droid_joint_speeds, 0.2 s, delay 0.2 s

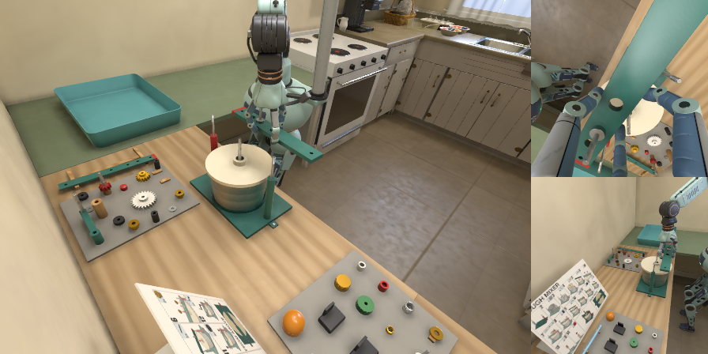R joints -44 29 88 1 63 44, 361 377 272, -11 1 -99, 99 -1 -11, 66, tips 0 -36 156, 37 23 146, -37 23 146. Torso joints 306. Base. Camera 844 833 661, -55 -53 -64, -73 68 7

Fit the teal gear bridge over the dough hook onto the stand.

[0.13, -0.02, 0.02, 0.00, 0.01, -0.13, 0.64, 0.000, 0.000, 0.000, 0.000, 0.000, 0.000, 0.000, 0.000, 0.000, 0.000, 0.000, 0.000, 0.00]
